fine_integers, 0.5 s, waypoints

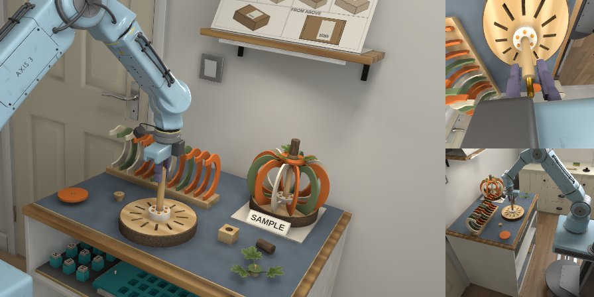R 584 -100 158, 0 0 -100, -99 -13 0, 26. Base. Camera -264 -664 610, 85 41 -34, 47 -87 12
58366,-9986,15843,-23588,20740,-67,2573,0,0,0

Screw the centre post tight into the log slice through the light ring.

57497,-9054,15812,-31011,5050,-4,2573,2,21,0
